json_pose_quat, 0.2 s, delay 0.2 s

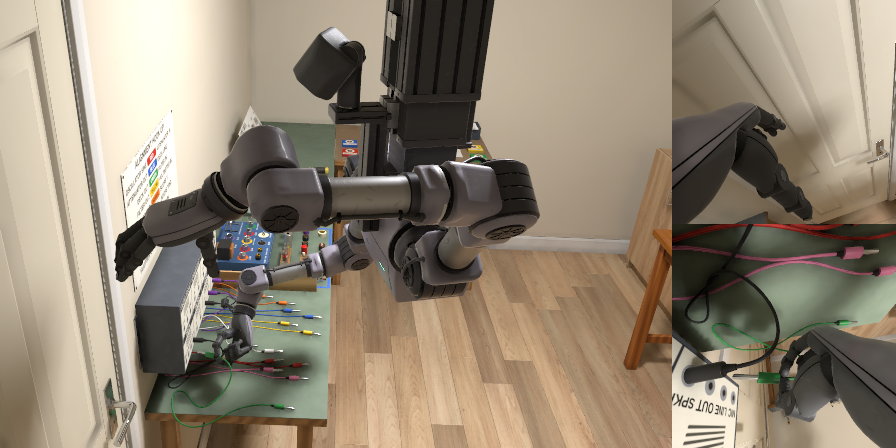R 422 -269 933, 75 66 -7, -38 34 -86, 0, tips 15 39 108, 21 54 109, 5 44 67, -12 42 59, -27 39 54. L 503 367 1621, 13 -18 -98, -98 15 -16, 96, tips 15 12 123, 26 -105 124, 5 -106 125, -16 -106 122, -40 -102 103. Base. Camera 481 1174 2103, -22 -86 -47, -97 23 4
{"right": {"position": [0.422, -0.269, 0.933], "rotation": [0.672, -0.565, 0.465, -0.112], "gripper": 0.000, "thumb": [0.015, 0.039, 0.108], "index": [0.021, 0.054, 0.109], "middle": [0.005, 0.044, 0.067], "ring": [-0.012, 0.042, 0.059], "little": [-0.027, 0.039, 0.054]}, "left": {"position": [0.503, 0.367, 1.621], "rotation": [0.007, 0.642, -0.758, 0.111], "gripper": 0.096, "thumb": [0.015, 0.012, 0.123], "index": [0.026, -0.105, 0.124], "middle": [0.005, -0.106, 0.125], "ring": [-0.016, -0.106, 0.122], "little": [-0.040, -0.102, 0.103]}, "base": [0.000, 0.000, 0.000]}

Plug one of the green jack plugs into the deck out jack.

{"right": {"position": [0.437, -0.273, 0.933], "rotation": [0.658, -0.583, 0.442, -0.178], "thumb": [0.016, 0.043, 0.107], "index": [0.021, 0.050, 0.107], "middle": [0.005, 0.045, 0.066], "ring": [-0.011, 0.041, 0.059]}}
